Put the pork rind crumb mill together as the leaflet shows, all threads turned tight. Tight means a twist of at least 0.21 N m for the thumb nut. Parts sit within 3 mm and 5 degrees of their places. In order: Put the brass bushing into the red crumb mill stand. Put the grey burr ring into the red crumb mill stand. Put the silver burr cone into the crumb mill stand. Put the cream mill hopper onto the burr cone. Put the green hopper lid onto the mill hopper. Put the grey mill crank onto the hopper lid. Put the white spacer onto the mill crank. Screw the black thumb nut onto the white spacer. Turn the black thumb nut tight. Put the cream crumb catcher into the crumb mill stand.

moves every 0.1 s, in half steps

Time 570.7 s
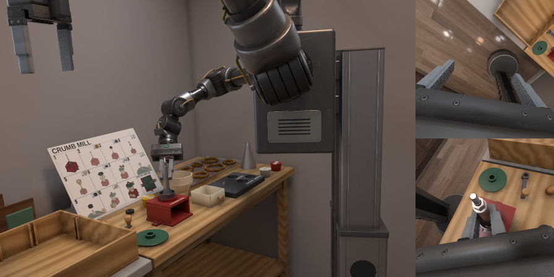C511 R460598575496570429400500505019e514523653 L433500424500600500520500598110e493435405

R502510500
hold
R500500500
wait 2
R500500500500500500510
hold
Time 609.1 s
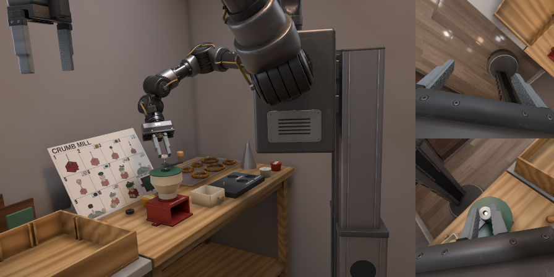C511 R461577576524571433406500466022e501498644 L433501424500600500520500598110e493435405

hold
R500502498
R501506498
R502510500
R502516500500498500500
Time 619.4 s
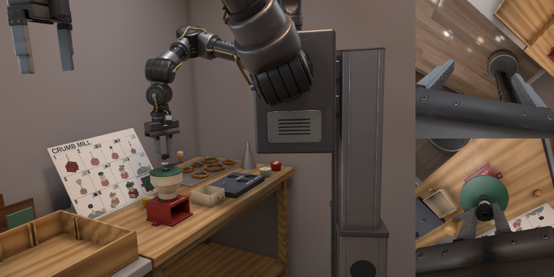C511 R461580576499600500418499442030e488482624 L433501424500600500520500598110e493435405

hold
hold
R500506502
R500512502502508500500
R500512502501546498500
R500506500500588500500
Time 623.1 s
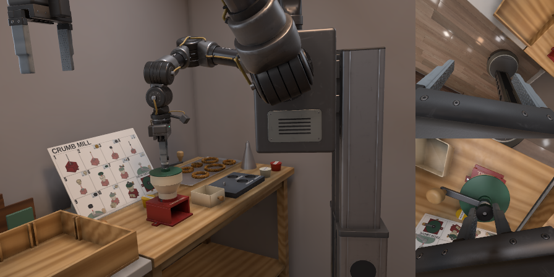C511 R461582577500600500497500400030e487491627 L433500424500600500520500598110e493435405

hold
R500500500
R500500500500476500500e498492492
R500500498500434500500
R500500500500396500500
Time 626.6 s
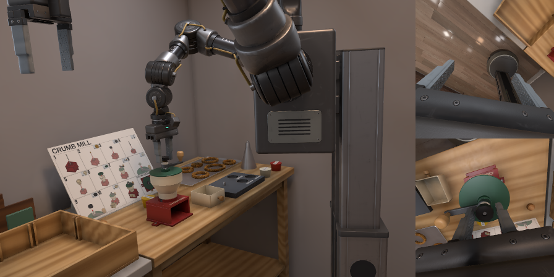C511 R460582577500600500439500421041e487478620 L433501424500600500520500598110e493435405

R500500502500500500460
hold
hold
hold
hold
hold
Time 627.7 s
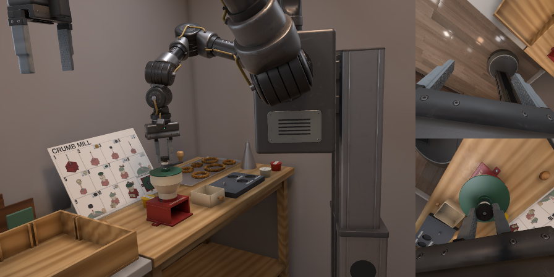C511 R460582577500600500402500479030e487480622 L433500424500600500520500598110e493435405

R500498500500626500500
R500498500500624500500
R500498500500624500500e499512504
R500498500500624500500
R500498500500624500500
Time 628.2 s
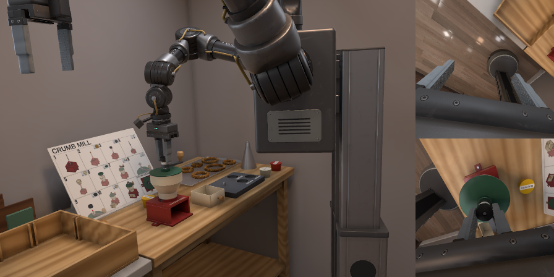C511 R461582577500600500434500575030e487484624 L433500424500600500520500598110e493435405

R500498500500624500500e501510506
R498498500500624500500
R498498500500624500500
R498498500500624502500
R498498500500624500500e501508504
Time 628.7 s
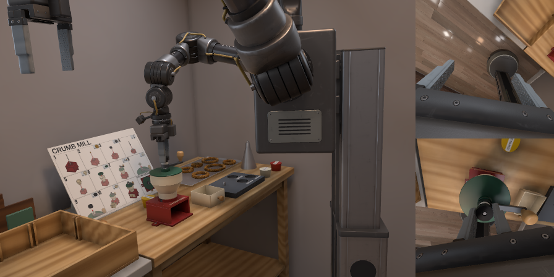C511 R461582577500600500531500595030e487487625 L433500424500600500520500598110e493435405

R499498502500624500500
R499498502502624500500
R499498502502624500500
R499498502502624500500e500490498
R499498502502624500500e499484494
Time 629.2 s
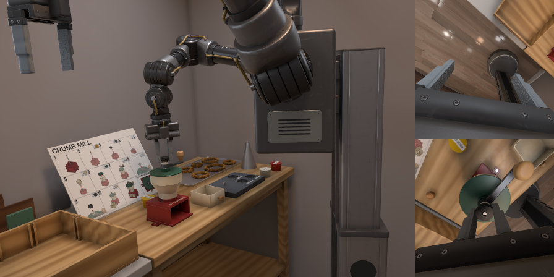C511 R461582577500600500598500521030e487490626 L433500424500600500520500598110e493435405

R499498502502624500500
R500498502502624500500e500504502
R500498502502624500500
R500498502502624500500e499486494
R500498502500624500500
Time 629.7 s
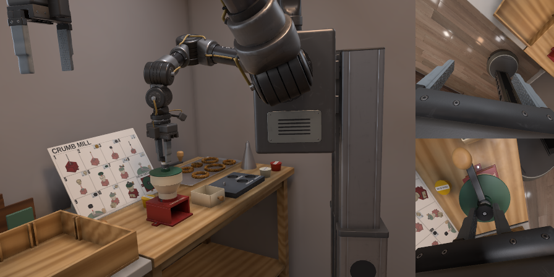C511 R460582577500600500567500425030e487489626 L433500424500600500520500598110e493435405

R500498502502624500500e500494498
R500498502502598500500
R500498502500554500500
R500498502500518500500
hold
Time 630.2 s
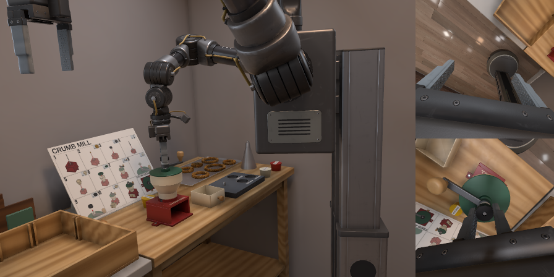C511 R460582577500600500517500401030e487489626 L433501424500600500520500598110e493435405

hold
R500498502500498500511
hold
hold
R502498500
R502500500500492500500
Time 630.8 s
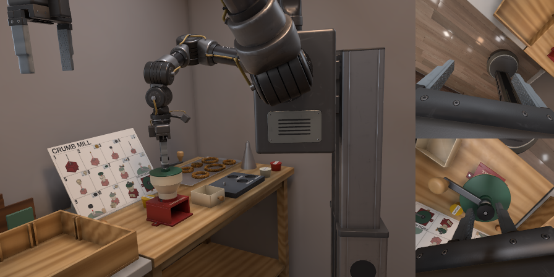C511 R460582577500600500517500402041e487489626 L433500424500600500520500598110e493435405

R501500498500454500500
R500500500500410500500e498486490
R500500500500382500500
R500498500500376500500
R500500500500376500500
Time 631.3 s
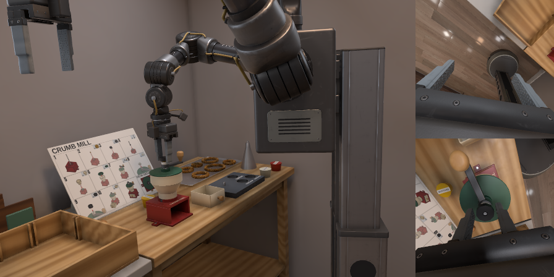C511 R460582577500600500577500436041e487487625 L433501424500600500520500598110e493435405

R500500500500376500500e501482494
R500500502500376500500
R500498500500376500500
R502498500500376500500
R502500500500376500500e500482492
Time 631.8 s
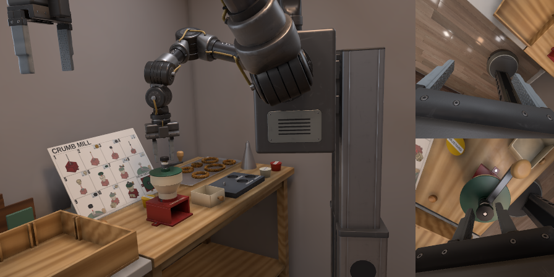C511 R460582577500600500594500535041e487484624 L433501424500600500520500598110e493435405

R500500500500376500500
R500500500500376500500
R500500500500378500500
R500500500500376500500e500484492
R500500500500376500500
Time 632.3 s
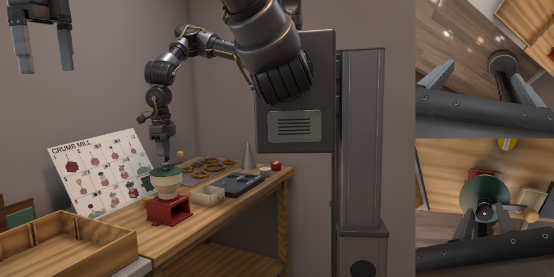C511 R460582577500600500517500598041e487480622 L433501424500600500520500598110e493435405

R500498500500374500500
R500500500500376500500e500484492
R500500500498376500500e502496500
R500500500498376500500e501506504
R500500502500376500500
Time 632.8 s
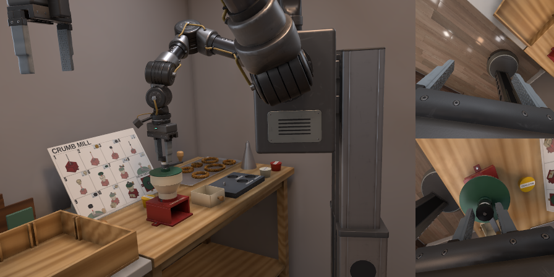C511 R460582577500600500423500564041e487478621 L433501424500600500520500598110e493435405

R500498502500376500500
R500500500500376500500
R500498498500376500500e500504502
R500500500500384500500
R500500500500424500500
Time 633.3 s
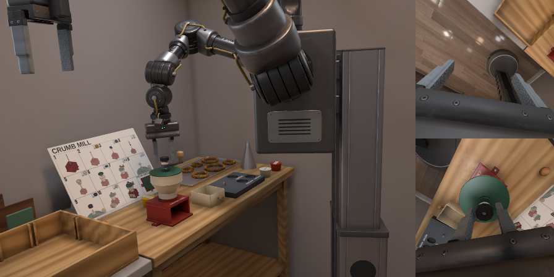C511 R460582577500600500406500467041e487478621 L433501424500600500520500598110e493435405

R500500502500466500500
hold
hold
R502500500500500500460
R500500500
R500500500
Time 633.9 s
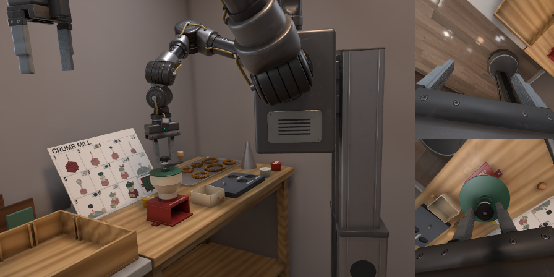C511 R461582577500600500412500453038e487478621 L433501424500600500520500598110e493435405

hold
hold
hold
R500500500500508500500
R500500500500546500500
R500500500500586500500
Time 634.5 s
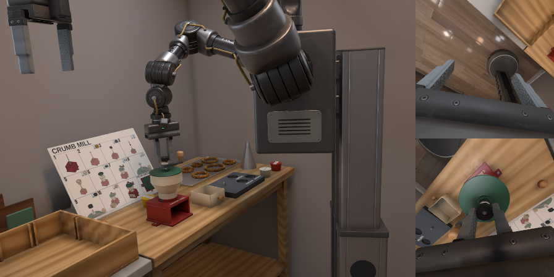C511 R460582577500600500407500462030e487478621 L433501424500600500520500598110e493435405

R500500500500612500500
R500500500500618500500
R500500500500622500500e499510506
R500500500500620500500
R500500500500620500500
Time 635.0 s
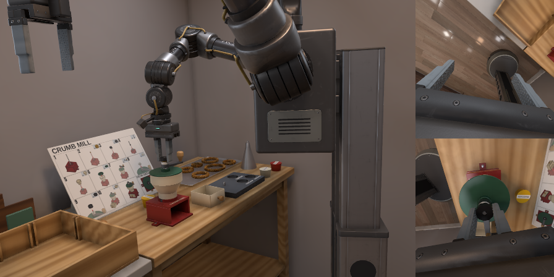C511 R461582577500600500417500556030e487482623 L433500424500600500520500598110e493435405

R500500500500620500500
R498500500500620500500e501508506
R498500500500620500500
R498500500500620500500
R498498500500620500500
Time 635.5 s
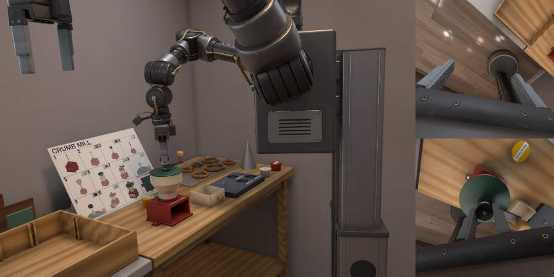C511 R461582577500600500503500600030e487485624 L433500424500600500520500598110e493435405

R498498500500620500500
R499498502500620500500e501508506
R499498502500620500500
R499498502500620500500
R499498502500620500500
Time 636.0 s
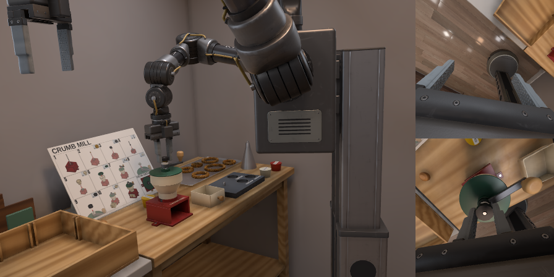C511 R461582577500600500586500551030e487489626 L433501424500600500520500598110e493435405

R499498502502620500500e498502499
R499498502502620500500e498484492
R500498502502620500500
R500498502502620500500e500498500
R500498502500618500500
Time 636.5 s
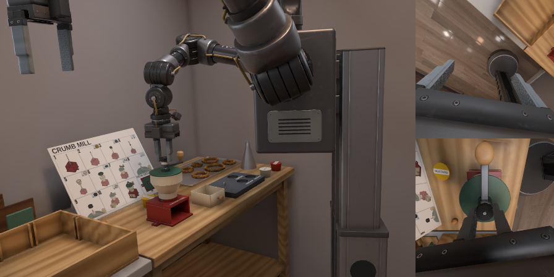C511 R460582577500600500589500454030e487489626 L433501424500600500520500598110e493435405

R500498502500620500500e500504502
R500498502500620500500e498492492
R500498502500620500500e501486496
R500498502500612500500
R500498502500574500500
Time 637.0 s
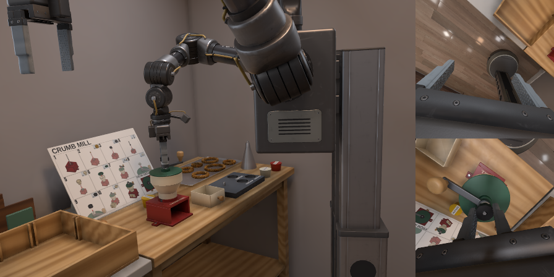C511 R460582577500600500509500400030e487489626 L433501424500600500520500598110e493435405

R502498501500532500500
hold
hold
R502498501500500500511
hold
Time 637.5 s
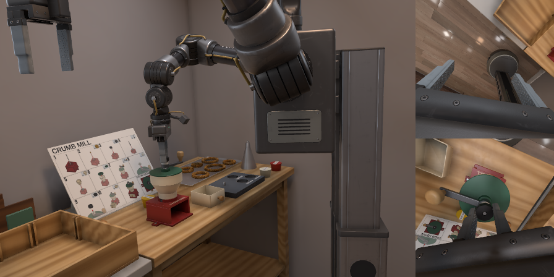C511 R460582577500600500494500400035e487489626 L432501424500600500520500598110e493435405

hold
hold
R500500498500492500500
R500500498500452500500
R500500498500410500500e498486492
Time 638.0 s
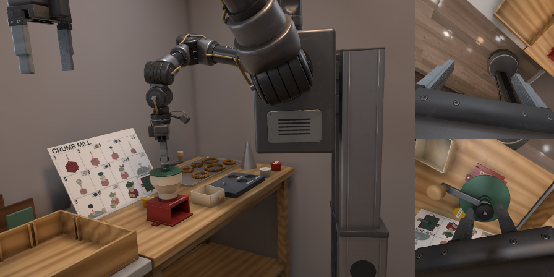C511 R461582577500600500514500401041e487489626 L433501424500600500520500598110e493435405

R500500500500382500500
R500498502500378500500
R500500502500376500500e500486492
R500500502502376500500
R500500500500374500500
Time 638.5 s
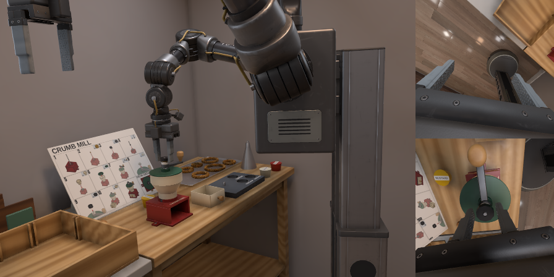C511 R460582577500600500592500461041e487485624 L433501424500600500520500598110e493435405

R500498500500376500500e501484494
R500500500500376500500
R502500500500376500500
R500500500500376500500e500486492
R500498500500376500500
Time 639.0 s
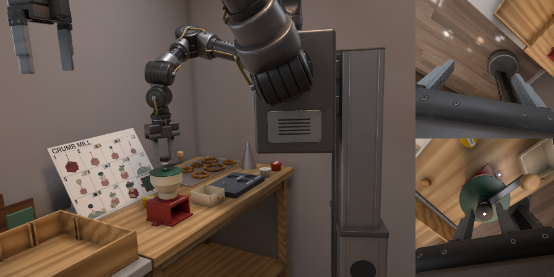C511 R460582577500600500580500561041e487482623 L433501424500600500520500598110e493435405

R500500500500376500500
R500500500500376500500e500484492
R500500500500376500500
R500498500500378500500
R502500500500376500500
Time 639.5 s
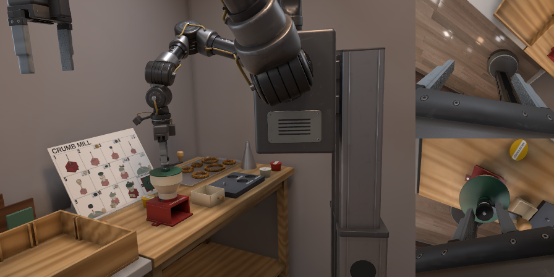C511 R461582577500600500488500599041e487478621 L433501424500600500520500598110e493435405

R500500500500376500500e500500502
R500500500500376500500
R500500500500376500500
R500498500500376500500
R500498500500376498500e501504504
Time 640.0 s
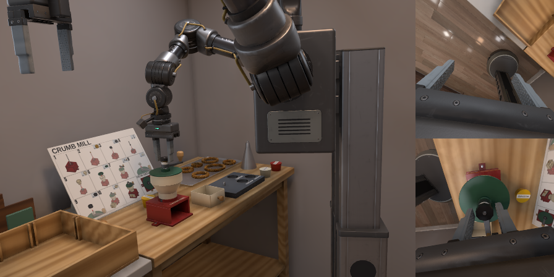C511 R460582577500600500408499539041e487477620 L433501424500600500520500598110e493435405

R500500500500376498500
R500502502500384500500
R500500502500422500500
R500498500500466500500
hold
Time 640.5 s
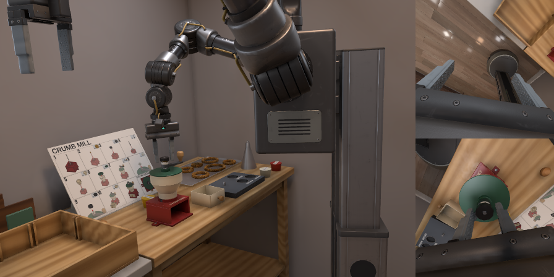C511 R460582577500600500403500474041e487478620 L433500424500600500520500598110e493435405

hold
R500500500500500500460
hold
hold
hold
R500500500
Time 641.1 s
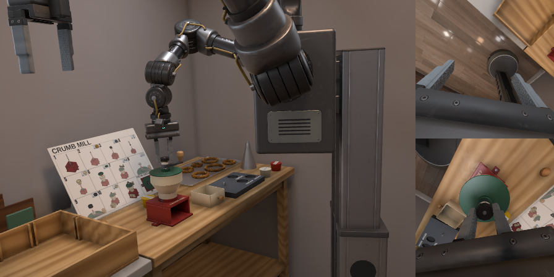C511 R460582577500600500403500474030e487478620 L433500424500600500520500598110e493435405

hold
R500500500500508500500
R500500500500544500500
R500500500500584500500
R500500500500608500500
R500500500500614500500
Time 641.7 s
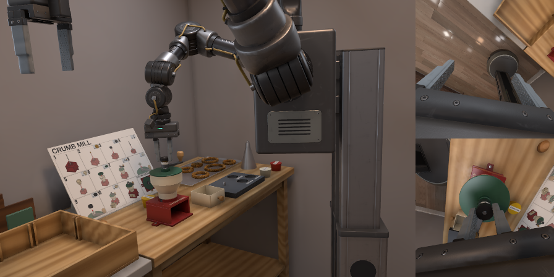C511 R461582577500600500402500520030e487480621 L433501424500600500520500598110e493435405

R500500500500614500500e499510506
R500500500500614500500
R500500500500614502500
R500500500500614502500
R498500500500614500500e501508506
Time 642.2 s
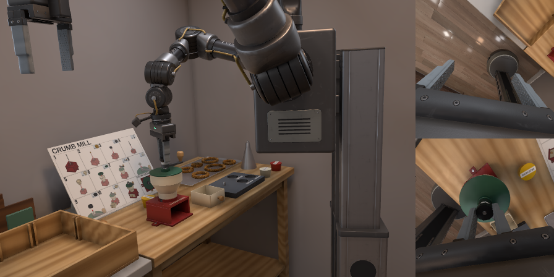C511 R461582577500600500460500592030e487483624 L433501424500600500520500598110e493435405

R498500500500614500500
R498500500500616500500
R498500500500614500500
R499500502502614500500
R499500502502614500500e499508502
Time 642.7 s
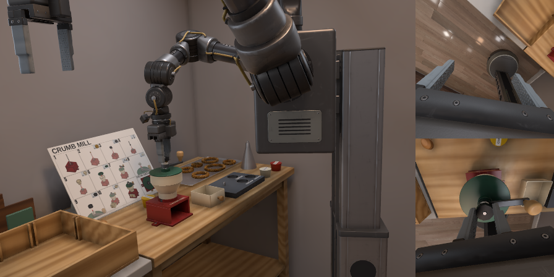C511 R461582577500600500553500585030e487486625 L433500424500600500520500598110e493435405

R499500502502614500500
R499500502502616500500
R499500502502614500500e498510500
R499500502502614500500
R500500502502614500500
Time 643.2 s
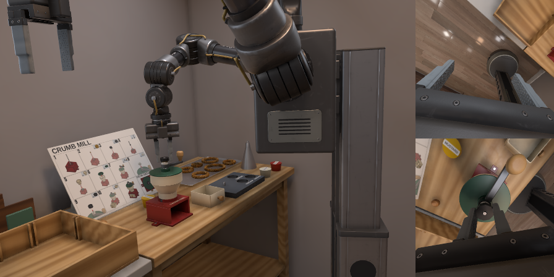C511 R461582577500600500600500505030e487489626 L433501424500600500520500598110e493435405

R500498502502616500500e499490496
R500498502502614500500e498482492
R500498502502614500500
R500498502500614500500
R500498502500614500500e500508502
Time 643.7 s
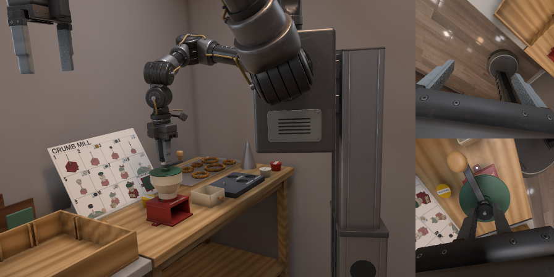C511 R460582577500600500561500421030e487489626 L433501424500600500520500598110e493435405

R500498502500616500500
R500498502500608500500
R500498502500572500500
hold
R500498502500506500500
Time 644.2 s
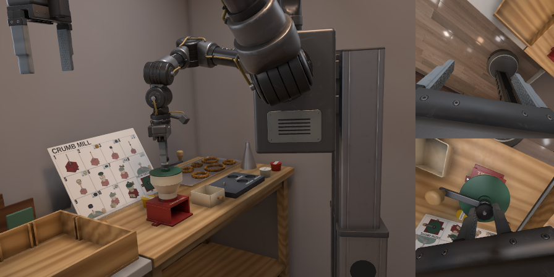C511 R460582577500600500495500400030e487491627 L433501424500600500520500598110e493435405

hold
hold
R500498502500500500511
hold
hold
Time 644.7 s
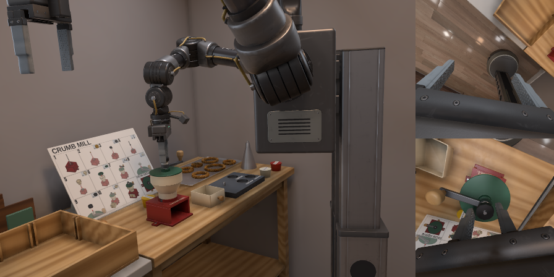C511 R460582577500600500494500400041e487491627 L433501424500600500520500598110e493435405

R502500500
R501500498500474500500
R501500498500430500500e498488492
R500500500500392500500
R500500500500376500500
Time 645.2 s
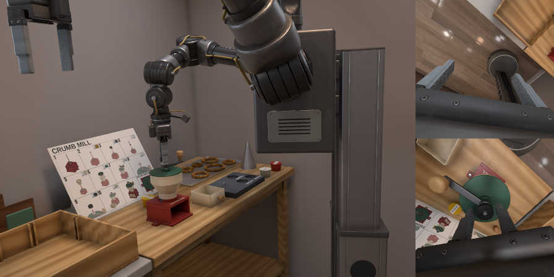C511 R460582577500600500533500405041e487490626 L433501424500600500520500598110e493435405

R500500500500376500500e501484496
R500500500500376500500
R500498500500376500500
R500498500500376500500
R500500500500376500500e498486490
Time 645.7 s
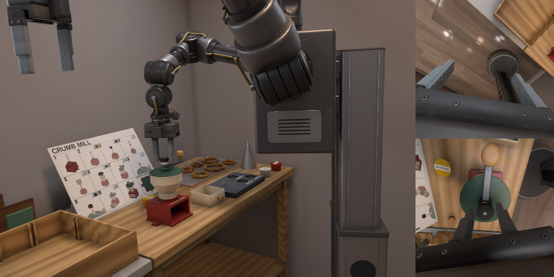C511 R460582577500600500598500481041e487487625 L433501424500600500520500598110e493435405

R500500500500376500500
R500500500500376500500
R502500500500376500500e500484492
R502500500500376500500
R500498500500376500500
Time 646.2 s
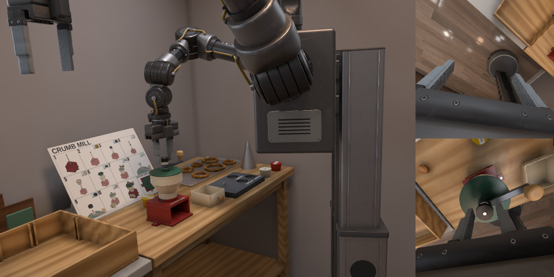C511 R461582577500600500565500576041e487483623 L433501424500600500520500598110e493435405

R500498500500376500500
R500500500500376500500e500484492
R500500502500376500500
R500500502500378500500
R500500500500376500500e500484492
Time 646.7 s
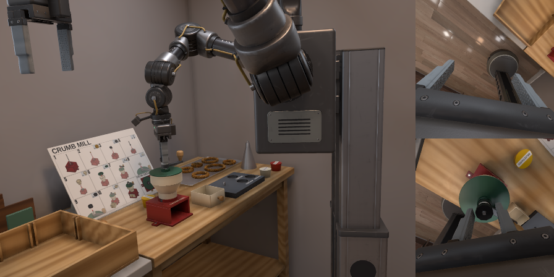C511 R461582577500600500468500595041e487480622 L433501424500600500520500598110e493435405

R500500500500374500500
R500500500500376500500
R500498500500376498500e501502504
R500500500500376498500
R500500500498376500500
